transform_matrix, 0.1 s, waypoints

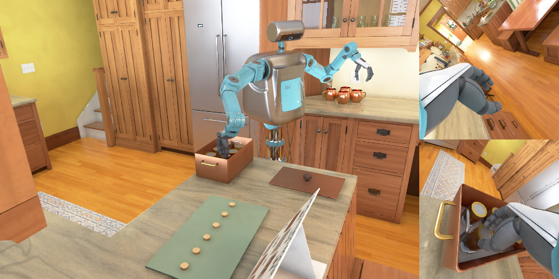R 231 -675 124, 0 0 -100, -96 29 0, 32, tips 15 24 124, 24 70 125, 7 71 125. L 326 474 323, 0 0 -100, -99 -15 0, 44, tips 15 -18 124, 24 -76 125, 6 -76 126. Base. Camera 1279 -1594 735, -73 58 -36, 64 77 -5
right matrix: -0.293 -0.956 -0.001 0.231 -0.956 0.293 0.003 -0.675 -0.002 0.001 -1.000 0.124; gripper: 0.032; thumb: 0.015 0.024 0.124; index: 0.024 0.070 0.125; middle: 0.007 0.071 0.125
left matrix: 0.147 -0.989 0.000 0.326 -0.989 -0.147 0.000 0.474 0.000 0.000 -1.000 0.323; gripper: 0.044; thumb: 0.015 -0.018 0.124; index: 0.024 -0.076 0.125; middle: 0.006 -0.076 0.126
base: 0.000 0.000 0.000

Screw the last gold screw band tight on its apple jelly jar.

right matrix: -0.293 -0.956 0.000 0.231 -0.956 0.293 0.003 -0.674 -0.002 0.001 -1.000 0.139; gripper: 0.034; thumb: 0.015 0.023 0.124; index: 0.024 0.071 0.125; middle: 0.006 0.071 0.126
left matrix: 0.145 -0.990 0.000 0.326 -0.990 -0.145 0.000 0.474 0.000 0.000 -1.000 0.323; thumb: 0.015 -0.017 0.124
base: 0.001 0.001 0.000
